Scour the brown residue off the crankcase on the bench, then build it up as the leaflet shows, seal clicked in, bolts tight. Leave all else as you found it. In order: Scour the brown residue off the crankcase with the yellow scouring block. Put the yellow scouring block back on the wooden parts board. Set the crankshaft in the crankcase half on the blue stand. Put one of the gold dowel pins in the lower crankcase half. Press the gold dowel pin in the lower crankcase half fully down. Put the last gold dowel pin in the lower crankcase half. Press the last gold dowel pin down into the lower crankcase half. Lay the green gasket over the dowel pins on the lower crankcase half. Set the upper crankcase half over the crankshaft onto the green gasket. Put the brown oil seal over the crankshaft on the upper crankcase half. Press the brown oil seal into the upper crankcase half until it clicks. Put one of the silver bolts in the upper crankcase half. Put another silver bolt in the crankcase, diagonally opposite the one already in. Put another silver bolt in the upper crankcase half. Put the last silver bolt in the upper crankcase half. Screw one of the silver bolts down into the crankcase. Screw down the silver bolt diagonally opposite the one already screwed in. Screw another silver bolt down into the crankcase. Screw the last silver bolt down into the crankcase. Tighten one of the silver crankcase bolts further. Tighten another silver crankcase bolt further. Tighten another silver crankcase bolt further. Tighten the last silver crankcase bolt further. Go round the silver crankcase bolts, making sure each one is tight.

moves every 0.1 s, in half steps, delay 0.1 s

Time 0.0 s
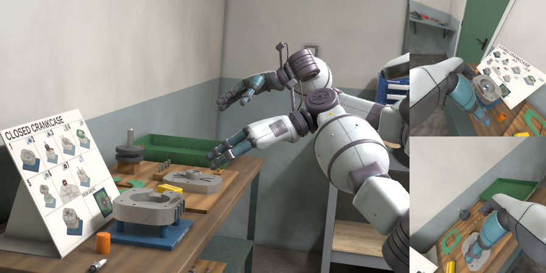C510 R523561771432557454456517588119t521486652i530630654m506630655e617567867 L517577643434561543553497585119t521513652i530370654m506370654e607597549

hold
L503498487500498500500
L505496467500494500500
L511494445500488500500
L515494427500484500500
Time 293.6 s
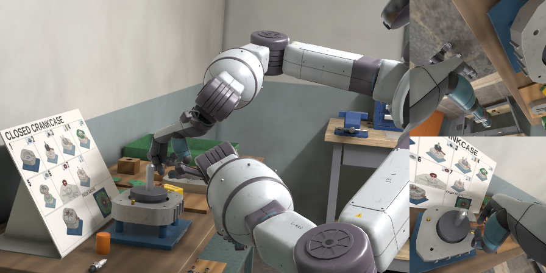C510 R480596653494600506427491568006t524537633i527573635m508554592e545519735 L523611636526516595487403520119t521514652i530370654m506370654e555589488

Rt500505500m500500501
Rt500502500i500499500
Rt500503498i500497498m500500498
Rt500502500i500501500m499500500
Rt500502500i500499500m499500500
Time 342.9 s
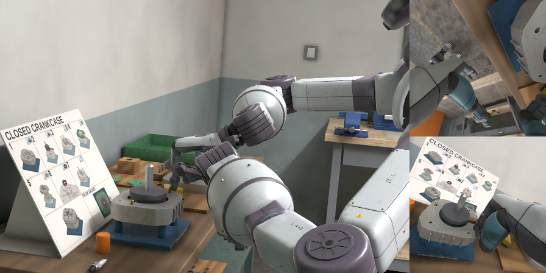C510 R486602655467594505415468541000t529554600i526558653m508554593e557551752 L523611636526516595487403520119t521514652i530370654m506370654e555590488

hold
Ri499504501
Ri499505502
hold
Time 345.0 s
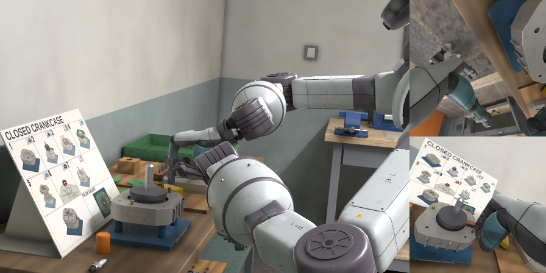C510 R484598656467594505415468541000t529555600i526562654m508554593e558549753 L523611636526516595487403520119t521514652i530370654m506370654e555590488

hold
hold
hold
R500504500
R498508501
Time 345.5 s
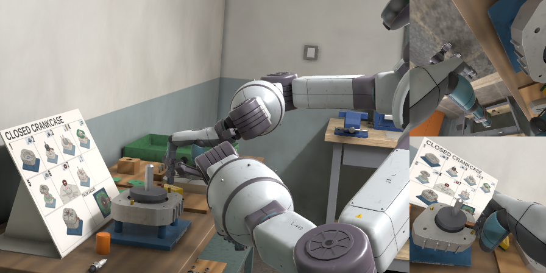C510 R483598657467594505415468541000t529555600i526559653m508554593e558549753 L523611636526516595487403520119t521514652i530370654m506370654e555590488

R498510501
R498508501
R500506500
R500506500
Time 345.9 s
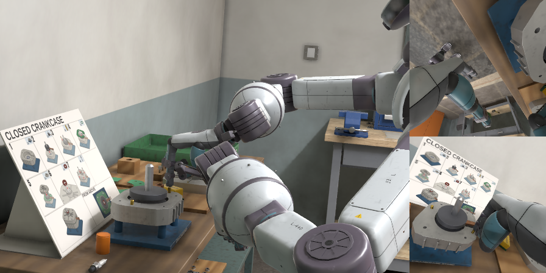C510 R483600657467594505415468541000t529555600i526559653m508554593e558550753 L523611636526516595487403520119t521514652i530370654m506370654e555590488

R500508500i500498499
R498508501
Ri500499500
hold
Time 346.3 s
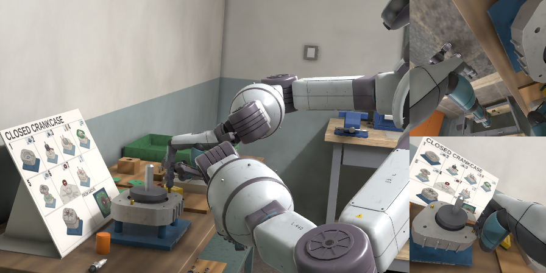C510 R483601657467594505415468541000t529555600i526559653m508554593e558551753 L523611636526516595487403520119t521514652i530370654m506370654e555590488

hold
R498510501i500502500
R498512501
hold
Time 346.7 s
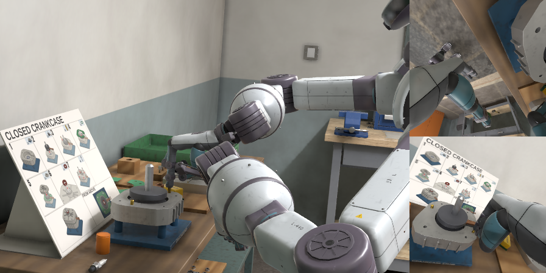C510 R483601657467594504415468541000t529554600i526559653m508554593e558551753 L523611636526516595487403520119t521514652i530370654m506370654e555590488

R497514502i499503501
R497514502
hold
hold
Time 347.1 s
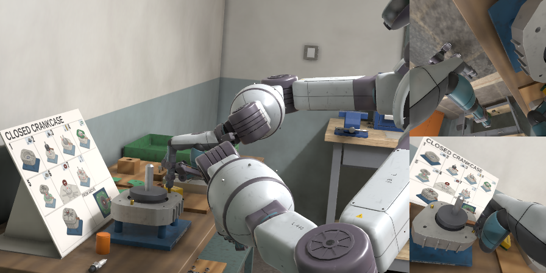C510 R483601657466594504415468541000t529554600i526559653m508554593e558551753 L523611636526516595487403520119t521514652i530370654m506370654e555590488

R498516501
R498518501
R499520503
R499522503
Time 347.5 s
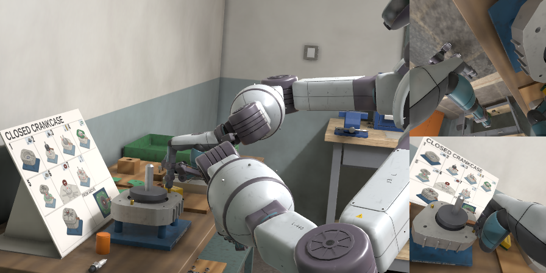C510 R483601657466594504415467541000t529554600i526560654m508554593e558551753 L523611636526516595487403520119t521514652i530370654m506370654e555590488

Ri500501500
hold
hold
R498522501
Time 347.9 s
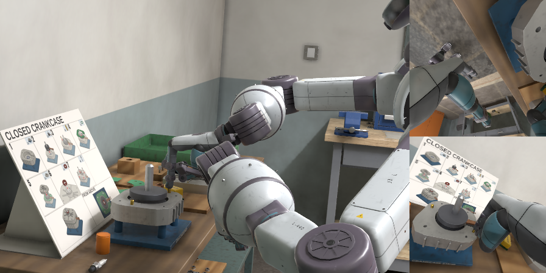C510 R483601657466594504415467541000t529554600i526560654m508554593e559552753 L523611636526516595487403520119t521514652i530370654m506370654e555590488

R500526500
R500528500i499502501
R500530500e498504497
hold
hold
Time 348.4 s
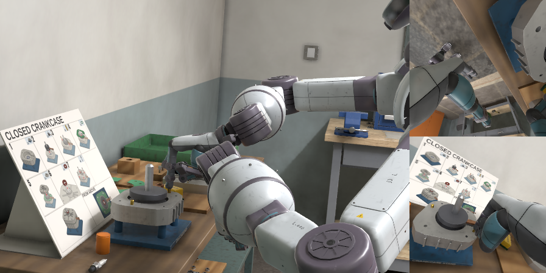C510 R483602657465594504415467541000t529554600i526561654m508554593e558551753 L524611636526516595487403520119t521514652i530370654m506370654e555590488

Ri500499500
hold
Ri500498499
hold
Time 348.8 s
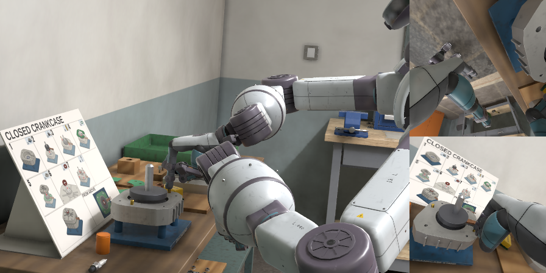C510 R483602657465594504415467541000t529555600i526561654m508554593e558551753 L524611636526516595487403520119t521514652i530370654m506370654e555590488

R498530501i500498499
R501534502i499500500
R501536502i500501500
Ri500501500
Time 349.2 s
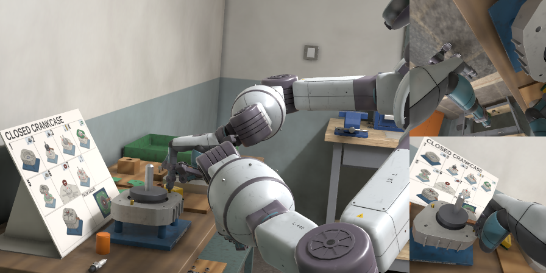C510 R484602656465594504415467541000t529554600i526560654m508554593e558551753 L524611636526516595487403519119t521514652i530370654m506370654e555590488

R498536501i500499500
Ri499500500
Ri500499500
Ri500498499
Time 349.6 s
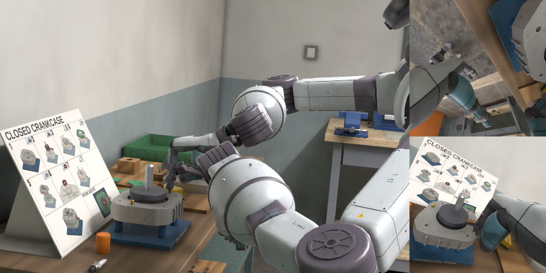C510 R484602656465594504415466541000t529554600i526561654m508554593e558551753 L524611636526516595487403519119t521514652i530370654m506370654e555590488

Ri500497499
R497530504
R497522504
R496514505
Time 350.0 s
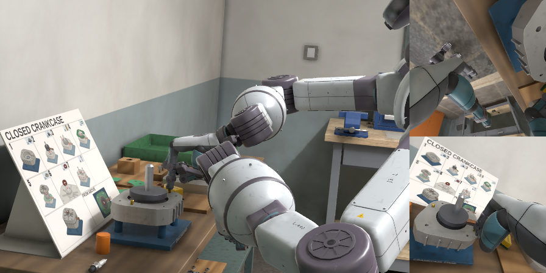C510 R484602656465594504415467541000t529554600i526561654m508554593e558551753 L524611636526516595487403519119t521514652i530370654m506370654e555590488

R495508503i500497499
R497500502
R498494501
R499488503
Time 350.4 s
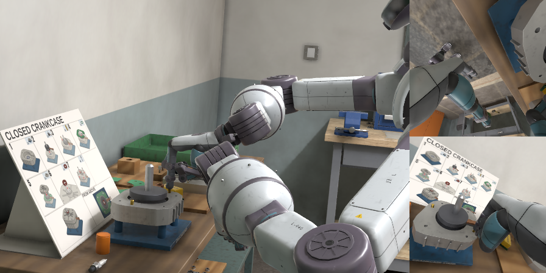C510 R483601657467594504415468541000t529554600i526559653m508554593e558551753 L523611636526516595487403520119t521514652i530370654m506370654e555590488

R498484501e498484501
R500488500i500501500
hold
hold
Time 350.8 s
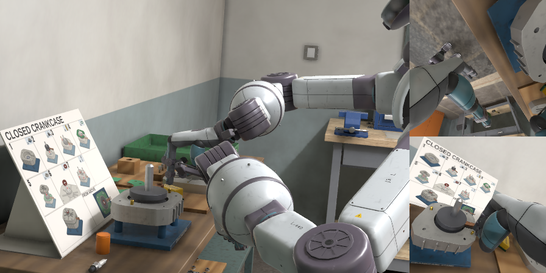C510 R483598657467594505415468541000t529554600i526559654m508554593e558549753 L523611636526516595487403520119t521514652i530370654m506370654e555589488

hold
R500486500 L496492489497500502500
R500470500 L493482474496498505500
R499460503 L488468458493496508500
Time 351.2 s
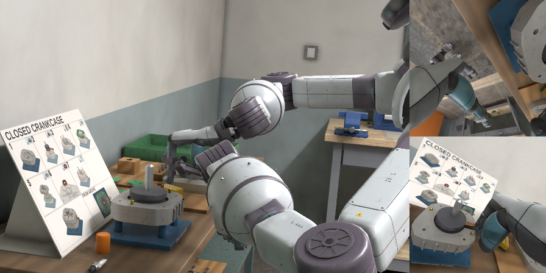C510 R483597657467594505415468541000t529554600i526559653m508554593e558549753 L522610635526517595488403521119t521514652i530370654m506370654e555589488

R500462504e501474506 L489460444490494510500
R498464508 L483446429485492515500
R493466513501500497500 L481438417482492517500
R493474516500498491500 L477434410482492517500
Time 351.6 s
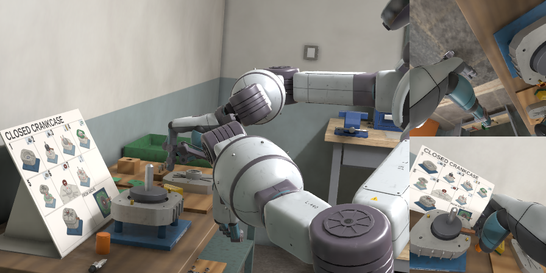C510 R483589658467594505415468541000t529554600i526559653m508554593e558544754 L519601623519527595495404528119t521514652i530370654m506370654e557579480

R491478517498498488500 L479432409482490517500
R490482519498498485500 L479432409482490517500
R489482522497496483500 L478430407480490518500
R489482525497496483500 L478430407480492518500
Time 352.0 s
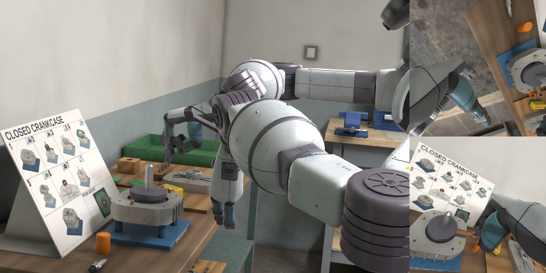C510 R481585662476597503412476540000t529554600i526559653m508554593e560541756 L515588604508541591504409540119t521514652i530370654m506370654e565562469

R488482527497496483500 L479432409482492517500
R486482528498498485500 L479434409482490517500
R486484528498496485500e509478509 L478436407481490520500
R488484527497496483500 L477436405481490520500
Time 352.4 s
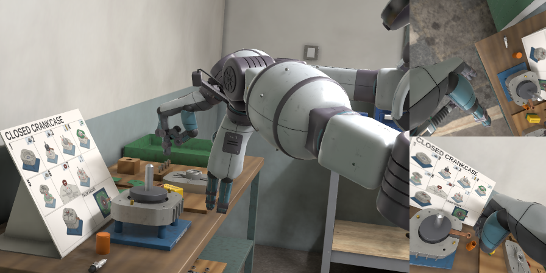C510 R479581667487599501408487538000t529554600i526559653m508554593e563538759 L510574585496553585512416553119t521514652i530370654m506370654e575547461

R488482527497496483500 L477440405480490518500
R489484525498498485500 L479442409478488522500
R489488522500498488500 L481450412475486525500
R493494513501498493500 L482454414473484526500
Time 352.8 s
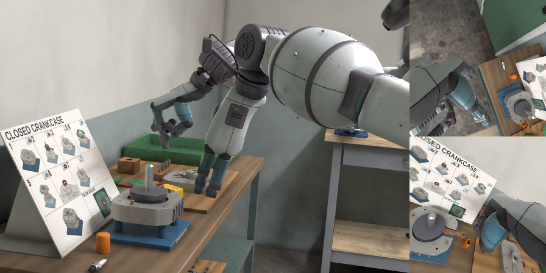C510 R477578672498600500407498536000t529554600i526559653m508554593e564534761 L505563565481563575519427566119t521514652i530370654m506370654e588533456

L482456414473484526500
R500500500 L480456415473486526500e555458492
L480458415473486526500
L481462417473484526500
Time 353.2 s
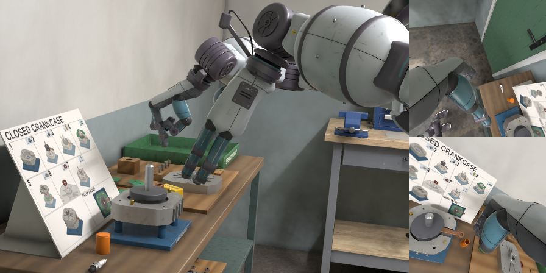C510 R477577673500600500406500535000t529554600i526559653m508554593e564533761 L500554547462570560524445580119t521514652i530370654m506370654e601522453

L483466416472484527500
L483466416472484527500
L483466416473484526500
L481466417473484526500
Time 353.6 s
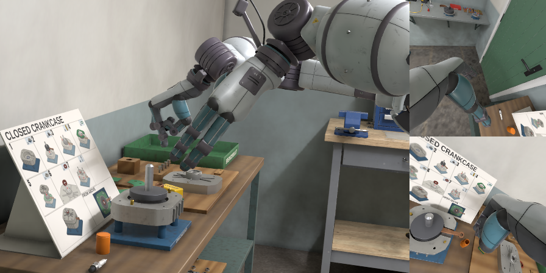C510 R477578673500600500406500535000t529554600i526559653m508554593e565533761 L497547531446572544524463590119t521514652i530370654m506370654e613514453

L479466418473484526500
L481468421475486525500
L482472427477488524500
L486478442481490520500
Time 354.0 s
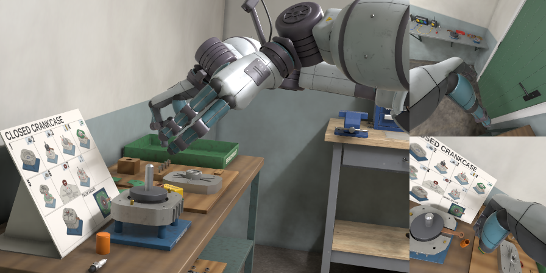C510 R477578673500600500406500535000t529554600i526559653m508554593e565533761 L492539511428566523518486597119t521514652i530370654m506370654e622506454

L489482456485490515500
L493490474491494509500
hold
L499502498
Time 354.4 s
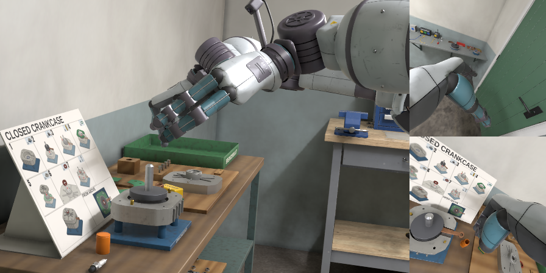C510 R477578673500600500406500535000t529554600i526559653m508554593e565533761 L490535503422561514514496599119t521514652i530370654m506370654e626503455

hold
hold
hold
Ri500502501
Rt500501509i498512503
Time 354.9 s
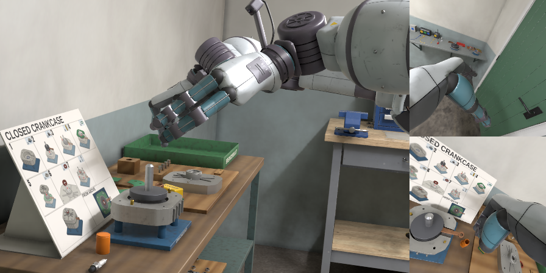C510 R477577673500600500406500535000t529554600i526559653m508554593e565533761 L490536503422561513514497599119t521514652i530370654m506370654e627503455

Rt498491534i496534505
Rt494462552i496549504
Rt493440542i497558497
Rt495442519i499544494
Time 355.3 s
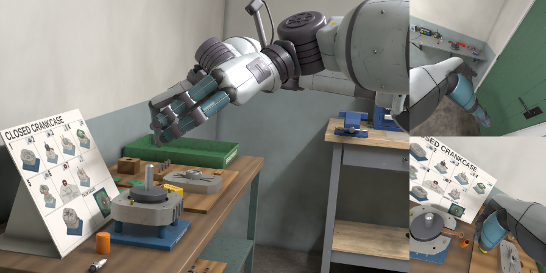C510 R477578673500600500406500535004t527546633i523586659m508554593e565533761 L490536503422561513514496599119t521514652i530370654m506370654e627503455

Rt498466502
Rt500486498
Rt500495499
hold
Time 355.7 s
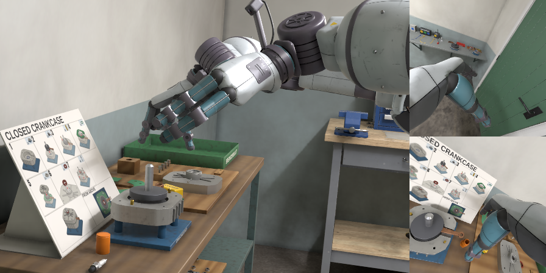C510 R477578673500600500406500535082t522489653i522627654m508554593e565533761 L490536503422561513514496599119t521514652i530370654m506370654e627503455

R501500502t500504501i500499501
R494502517t500508501i500495501
R486504540t500511501i500492501
R476508568t500512501i500490501
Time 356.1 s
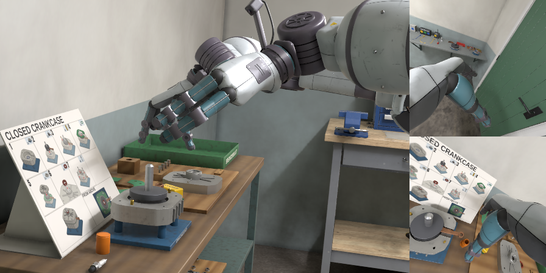C510 R477578674500600500406500535080t522490653i522626654m508554593e565533761 L490536503422561513514496599119t521514652i530370654m506370654e627503455

R471510587t500509500i500490500e539506533
R464510600i499490500e543504536
R460506609t499501498i499490500e545502535
R459506612t499504499i499489496e544506533 L500500500
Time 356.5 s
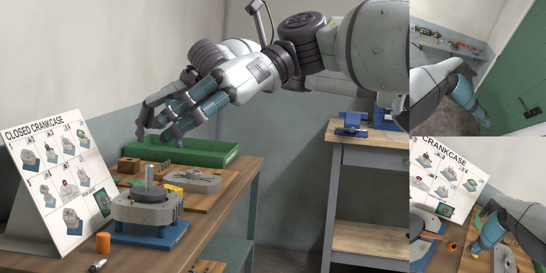C510 R471579690500600500406500535060t522503654i522612655m508554593e572534768 L490536503422561513514496599119t521514652i530370654m506370654e627503455

R460504614t500508500i501489491e542504530
R461514611t500509499i500496496e533510523
R460524609t501510493i501498494e529512518
R462546601t501507496i500498499e525520516
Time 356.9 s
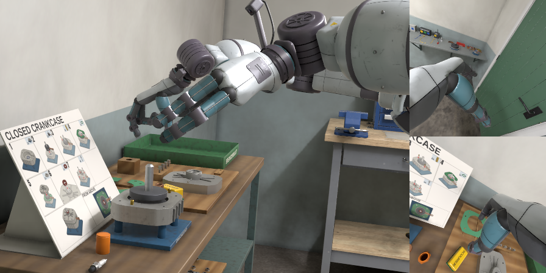C510 R463581713501600500406501535047t521509653i522599648m508554593e580535773 L490536503422561513514496599119t521514652i530370654m506370654e627503455

R467564594t500507502i502490496m500500498e517526511
R471580580t499496503i500500498m501500500e517534509
R475588571t500500496m500500501e512536505
R481588556t500500492m500500501e505536502
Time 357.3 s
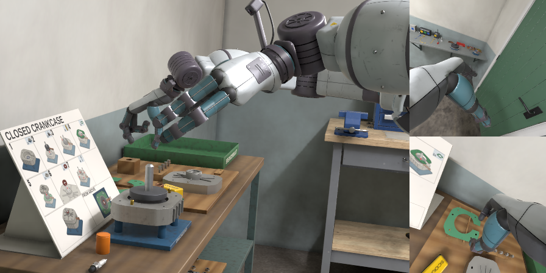C510 R456592733501600500406501535037t522517652i523593645m508554592e584540776 L490536503422561513514496599119t521514652i530370654m506370654e627503455

R483576544t500504494i500499500e504530500
R487560530t500500499i500500501e502524499
R491542521t500500498
R497524511i500501500
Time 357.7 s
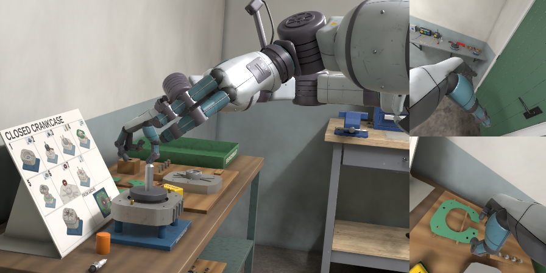C510 R452608743501600500406501535037t522518645i522597645m508554593e585546776 L490536503422561513514497599119t521514652i530370654m506370654e627503455

R498508505
hold
hold
hold
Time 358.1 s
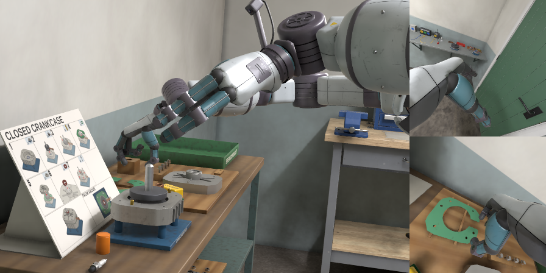C510 R452611744500600500406500535038t522518643i522598645m508554593e585548775 L490536503422561513514496599119t521514652i530370654m506370654e627504455

hold
R504520500
R507540501
R510550501
R505542502
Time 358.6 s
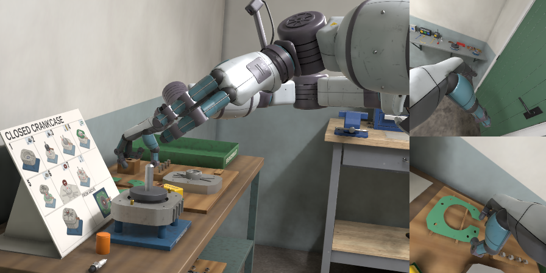C510 R453615744500600500406500535038t522518643i522598645m508554593e585550776 L490536503422561513514496599119t521514652i530370654m506370654e627504455

R503536501
R499530498e498508497
R499516498e499500498
hold
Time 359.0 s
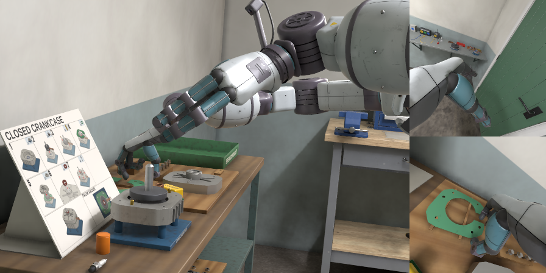C510 R453622744500600500406500535038t522518643i522598645m508554593e585553775 L490536503422561513514496599119t521514652i530370654m506370654e627504455

hold
hold
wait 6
R500504500
R500508500
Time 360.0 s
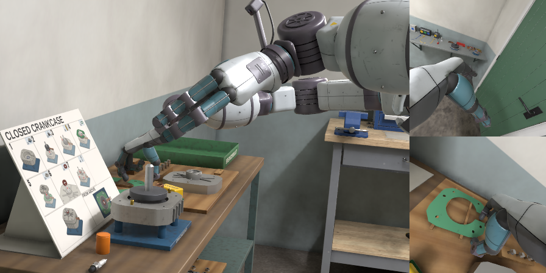C510 R453623744500600500406500535038t522518643i522598645m508554593e585552775 L490536503422561513514496599119t521514652i530370654m506370654e627503455

R500510500
R500510500
R500510500
R500500500
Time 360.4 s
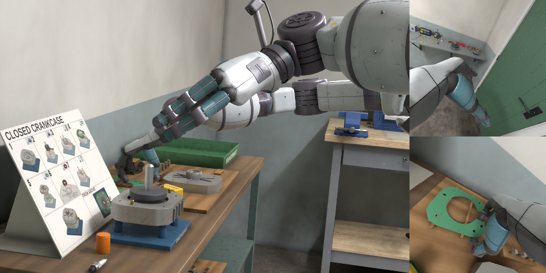C510 R453624744500600500406500535038t522518643i522598645m508554593e585553775 L490536503422561513514496599119t521514652i530370654m506370654e627503455

hold
hold
hold
hold
hold
